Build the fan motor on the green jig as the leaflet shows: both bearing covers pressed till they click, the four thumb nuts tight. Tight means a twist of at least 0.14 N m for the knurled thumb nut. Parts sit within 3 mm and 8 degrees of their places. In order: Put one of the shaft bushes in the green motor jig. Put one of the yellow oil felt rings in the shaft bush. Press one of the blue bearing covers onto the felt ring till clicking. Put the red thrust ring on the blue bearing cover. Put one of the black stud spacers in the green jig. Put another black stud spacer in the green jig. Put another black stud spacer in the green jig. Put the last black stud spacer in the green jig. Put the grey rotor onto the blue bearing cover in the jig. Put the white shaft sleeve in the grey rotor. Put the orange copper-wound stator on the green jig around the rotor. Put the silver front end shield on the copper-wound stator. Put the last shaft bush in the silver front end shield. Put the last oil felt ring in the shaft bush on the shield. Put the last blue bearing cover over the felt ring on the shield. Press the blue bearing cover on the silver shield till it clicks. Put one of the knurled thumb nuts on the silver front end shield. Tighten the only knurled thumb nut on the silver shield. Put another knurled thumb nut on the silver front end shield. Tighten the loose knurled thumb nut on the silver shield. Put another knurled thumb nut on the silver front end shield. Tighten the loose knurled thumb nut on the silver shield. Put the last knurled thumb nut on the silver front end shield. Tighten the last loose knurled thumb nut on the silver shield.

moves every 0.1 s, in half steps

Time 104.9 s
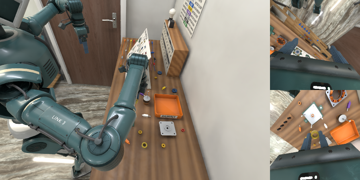C546 R506623351500600500544500590026e488579279 L431605432500600500450499587110e384566488

R447530527500478500500
R469560516500486500500
R484584509
R494596502502498502500
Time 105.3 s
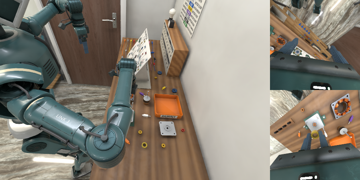C546 R498634355500600499534501594026e489583281 L431605432500600500450499587110e384566488

R498598500
R500580500
R500558500
R500530500
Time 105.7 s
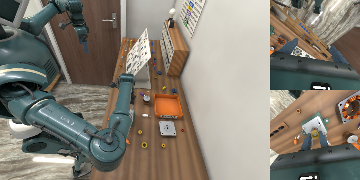C546 R498652355500600500534500594026e489589281 L431605432500600500450499587110e384566488

R500510500
hold
hold
R502510498
R502520496e500498500
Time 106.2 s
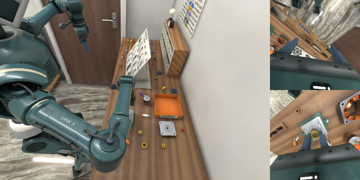C546 R498654355500600500534500594026e489590281 L431605432500600500450499587110e384566488

R500522498
R500516500
R500514500
R500514500
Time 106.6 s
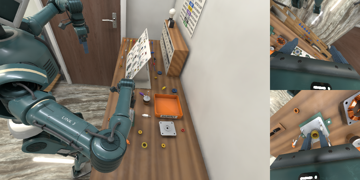C546 R498658354500600500534500594026e489590281 L431605432500600500450499587110e384566488

R500514500
R500512500
hold
R500502500
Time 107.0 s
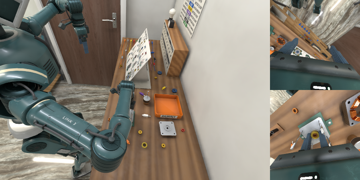C546 R498660354500600500534500594026e489591281 L431605432500600500450499587110e384566488

hold
hold
R500502500500500500515
R500502500500500500509
R500500500
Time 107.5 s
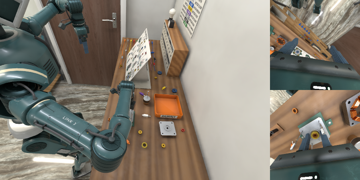C546 R498660354500600500534500594035e489591281 L431605432500600500450499587110e384566488

hold
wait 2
R500474500
R500444500
R500418502
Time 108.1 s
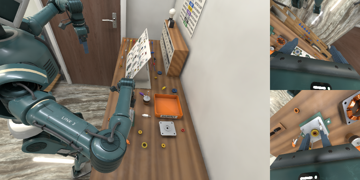C546 R498654354500600500534500594035e489589280 L431605432499600500450499587110e384566488

R500402500
R502394500
R504398496498502500516
R511418483
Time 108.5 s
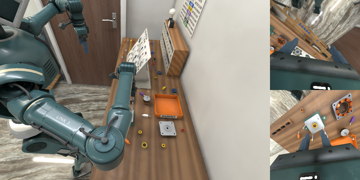C546 R499633354500600500534500594040e489582280 L431605432500600500450499587110e384566488

R522440467500504500500
R539468442500506500500
R550490423500508500500
R558506415500508500500
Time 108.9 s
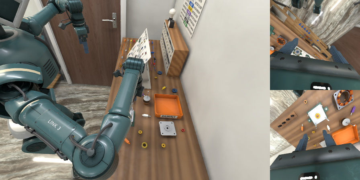C546 R506625343500600500538500593051e484580272 L431605432500600500450499587110e384566488

R560516413498510500500
R557524411498510500500
R557528411500510500500
R558530413500510498500
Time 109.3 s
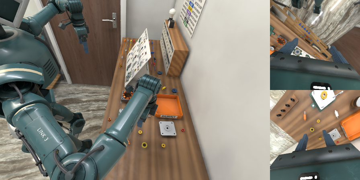C546 R518629324499600500544500590051e477582262 L431605432500600500450499587110e384566488

R558530413498510498500
R558530413498510500500
R556530413500510500500
R556532415500512498500e493498490
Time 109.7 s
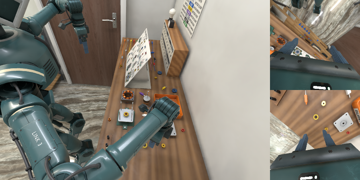C546 R531635306499600500551500586051e473583258 L431605432500600500450499587110e384566488

R554538419498512498500e498500496
R545556436498508498500e504506504
R532572452e506510506
R517568473
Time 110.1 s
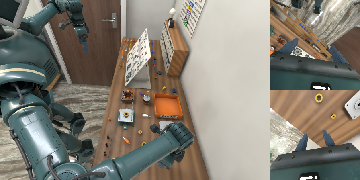C546 R540647291500600500556500583051e473584259 L431605432500600500450499587110e384566488

R505556490
R502532500
hold
hold
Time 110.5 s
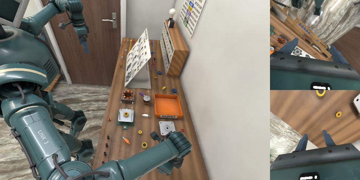C546 R541655290500600500556500583051e474585260 L431605432500600500450499587110e384566488

hold
B503502503
B509507513
R500500502 B519514526
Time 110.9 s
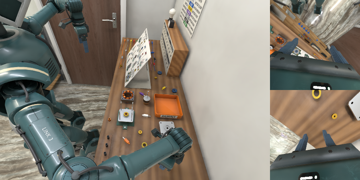C546 R544655296500600500554500584051e476585263 L430605436500600501448499586110e383566490

B529522540
B536528551
B541533559
B545536563
